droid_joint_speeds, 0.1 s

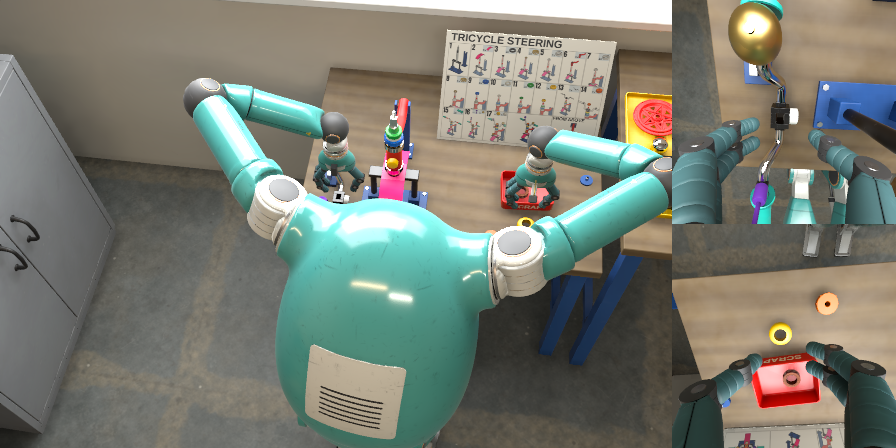R joints 108 77 -98 117 86 -65 -32, 450 -243 111, -1 0 -100, -11 99 0, 48, tips 0 -33 146, 12 32 147, -12 32 147. L joints 101 77 -95 127 -104 65 -6, 398 225 84, 0 0 -100, 13 -99 0, 53, tips 0 36 146, 12 -35 147, -12 -34 147. Torso joints 365. Base. Camera -630 -194 1704, 48 21 -85, 29 -95 -7

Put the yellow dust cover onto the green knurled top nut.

[-0.30, -0.13, -0.08, -0.19, -0.26, 0.28, -0.47, 0.62, 0.000, 0.000, 0.000, 0.000, 0.000, 0.000, 0.000, 0.000, 0.000, 0.00, 0.00, 0.00, 0.01, 0.00, 0.00, 0.00, 0.58, 0.000, 0.000, 0.000, 0.000, 0.000, 0.000, 0.000, 0.000, 0.000, 0.000, 0.000, 0.000, 0.00]
